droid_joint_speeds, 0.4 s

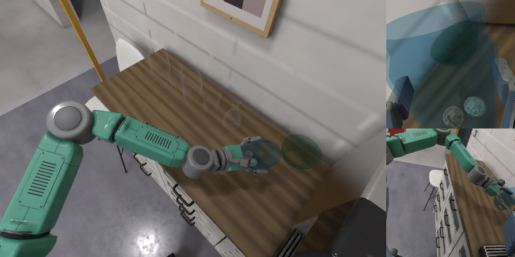R joints 95 67 130 125 146 49 -24, 322 -160 352, 5 98 -21, 100 -3 6, 116. L joints 114 45 60 104 21 32 70, 699 215 116, 90 -32 -29, -42 -83 -37, 87. Torso joints 219. Base. Camera 371 100 698, 30 46 -84, 82 -57 -1

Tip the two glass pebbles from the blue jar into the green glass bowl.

[0.00, 0.00, 0.00, 0.00, 0.00, 0.00, 0.00, 0.00, 0.16, -0.40, -0.32, -0.35, 0.22, 0.26, -0.38, 0.33, 0.000, 0.000, 0.000, 0.000]
